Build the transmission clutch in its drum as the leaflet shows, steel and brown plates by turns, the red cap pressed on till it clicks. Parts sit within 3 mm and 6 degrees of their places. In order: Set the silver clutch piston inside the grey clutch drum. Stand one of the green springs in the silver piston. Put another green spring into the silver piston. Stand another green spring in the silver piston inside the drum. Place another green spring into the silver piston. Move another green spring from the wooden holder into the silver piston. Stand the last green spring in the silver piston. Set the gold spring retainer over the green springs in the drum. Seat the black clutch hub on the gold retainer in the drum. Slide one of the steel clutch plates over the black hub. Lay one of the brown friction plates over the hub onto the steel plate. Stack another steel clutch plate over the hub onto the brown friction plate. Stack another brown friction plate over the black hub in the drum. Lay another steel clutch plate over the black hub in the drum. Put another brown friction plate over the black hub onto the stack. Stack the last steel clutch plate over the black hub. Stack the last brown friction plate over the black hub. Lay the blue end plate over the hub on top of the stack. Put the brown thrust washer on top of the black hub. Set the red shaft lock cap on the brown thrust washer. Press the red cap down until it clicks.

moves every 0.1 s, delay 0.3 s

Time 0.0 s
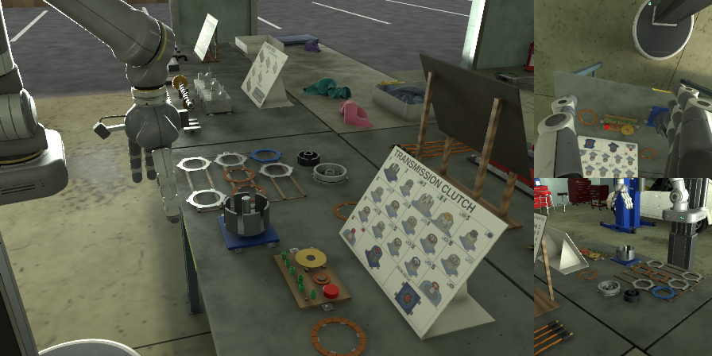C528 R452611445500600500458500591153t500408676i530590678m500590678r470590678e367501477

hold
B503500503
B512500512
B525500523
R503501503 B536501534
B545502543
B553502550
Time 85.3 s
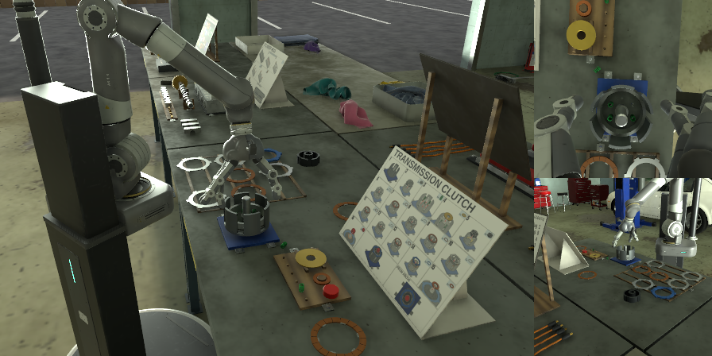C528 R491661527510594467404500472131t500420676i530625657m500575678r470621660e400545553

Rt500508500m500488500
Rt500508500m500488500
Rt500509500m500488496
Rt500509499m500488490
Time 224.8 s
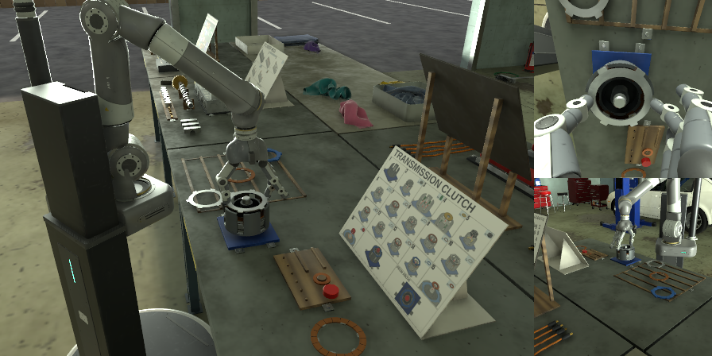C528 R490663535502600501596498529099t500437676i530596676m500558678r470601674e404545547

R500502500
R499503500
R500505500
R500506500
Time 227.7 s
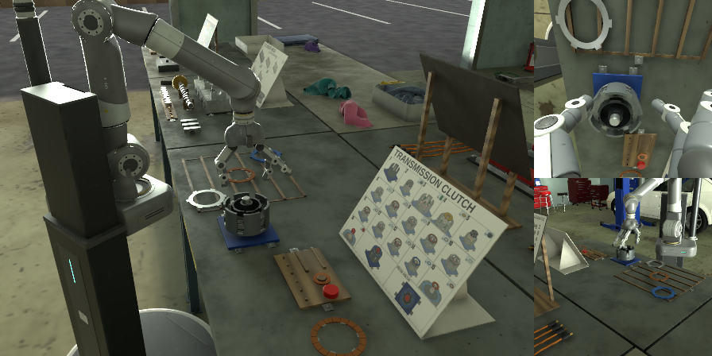C528 R488658554501600500596499529102t500436676i530625657m500561678r470625657e399545545

R493515546
R493515546501500499500t500499500
R493515546
R493515547
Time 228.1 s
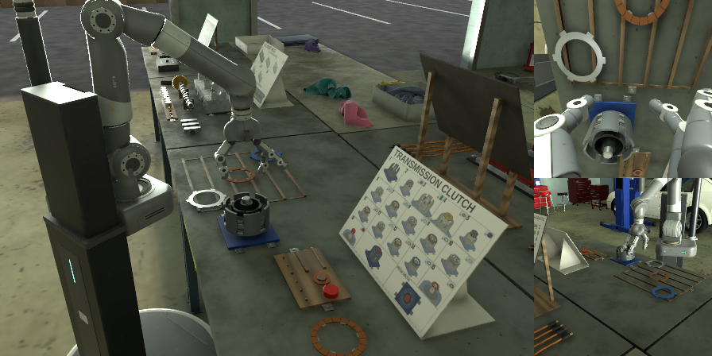C528 R485663575500600500596500529095t500439676i530620661m500557678r470625657e403545549

R494516547
R493516546
R493515546
R494515544
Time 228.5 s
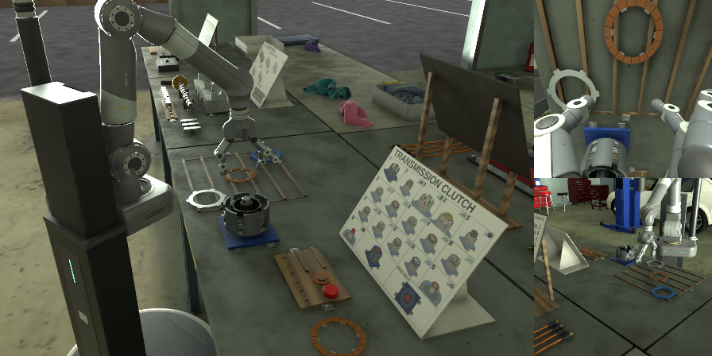C528 R482670596501600499596499528099t500438676i530623658m500560678r470624658e410545557

R496515534
R497514522
R499508510
R500503503
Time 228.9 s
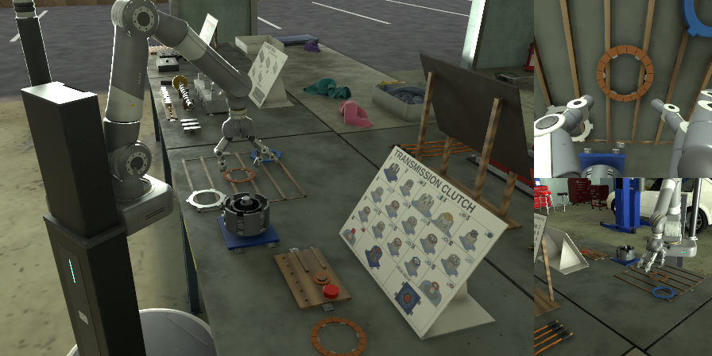C528 R479677616501600499596499528099t500438676i530623658m500560678r470624658e417548568

hold
hold
hold
R500506501
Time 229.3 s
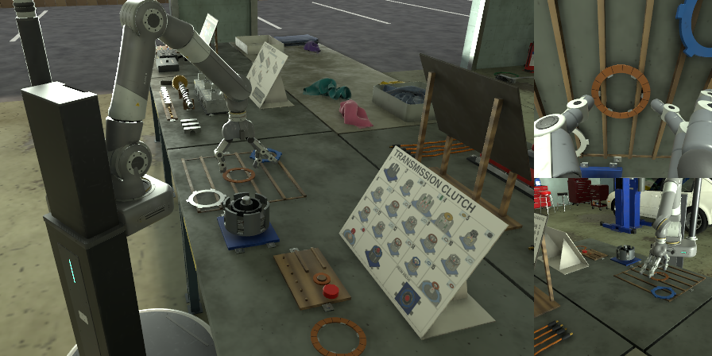C528 R479681622501600500596499528099t500438676i530623658m500560678r470624658e420549572

R500512502
R500512502
R500508501
R499504500
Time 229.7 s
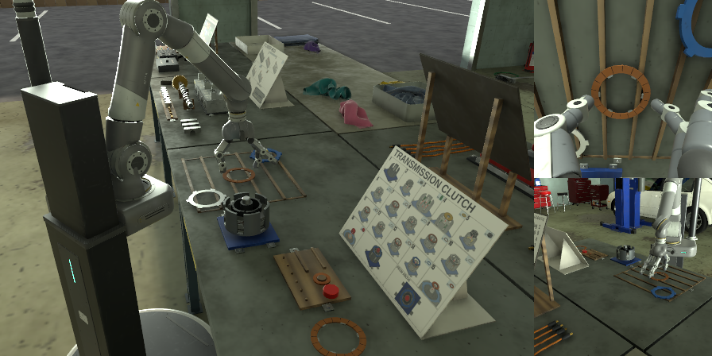C528 R479682622501600501596498529099t500438676i530623658m500560678r470624658e421549573

hold
hold
Rt500505500i500502498m500496500
Rt500506500m500491500
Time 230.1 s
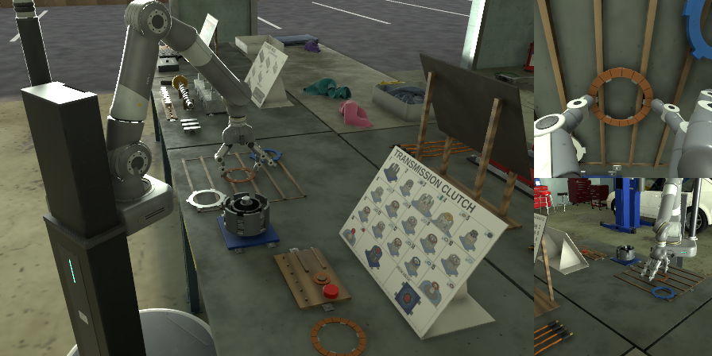C528 R479686623501600500596499529099t500438676i530623658m500560678r470624658e423550575

Rt500505500m500496500
Ri500502498m500495500
Rm500496500
Rt500503500
Rm500500499
